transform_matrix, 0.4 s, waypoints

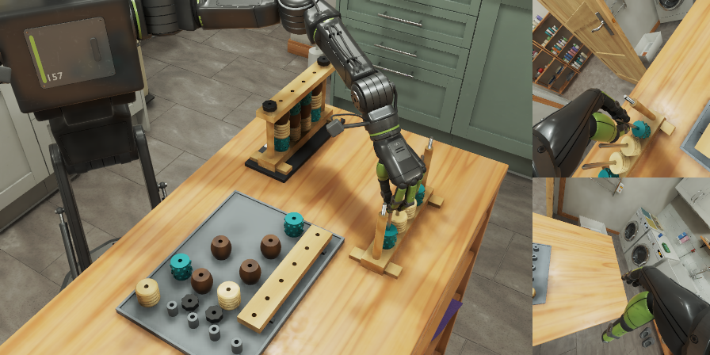R 580 -179 341, 0 0 -100, 100 0 0, 96, tips 15 -12 123, 21 106 124, 4 106 125, -13 107 122, -28 104 102. L 604 525 138, 0 1 -100, -98 -22 0, 0, tips 15 -39 125, 24 -53 126, 7 -53 125, -10 -41 63, -21 -39 56. Base. Camera 1302 27 938, -71 24 -66, 34 94 -2
right matrix: 0.000 1.000 -0.003 0.580 1.000 0.000 -0.001 -0.179 -0.001 -0.003 -1.000 0.341; gripper: 0.096; thumb: 0.015 -0.012 0.123; index: 0.021 0.106 0.124; middle: 0.004 0.106 0.125; ring: -0.013 0.107 0.122; little: -0.028 0.104 0.102
left matrix: 0.217 -0.976 0.003 0.604 -0.976 -0.217 0.006 0.525 -0.005 -0.004 -1.000 0.138; gripper: 0.000; thumb: 0.015 -0.039 0.125; index: 0.024 -0.053 0.126; middle: 0.007 -0.053 0.125; ring: -0.010 -0.041 0.063; little: -0.021 -0.039 0.056
base: 0.000 0.000 0.000

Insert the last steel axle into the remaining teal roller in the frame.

right matrix: 0.000 1.000 -0.004 0.580 1.000 0.000 -0.001 -0.179 -0.001 -0.004 -1.000 0.341
left matrix: 0.214 -0.977 0.005 0.604 -0.977 -0.214 0.012 0.526 -0.011 -0.007 -1.000 0.141; gripper: 0.007; thumb: 0.015 -0.034 0.125; index: 0.025 -0.059 0.126; middle: 0.007 -0.058 0.126; ring: -0.010 -0.041 0.062; little: -0.021 -0.039 0.057
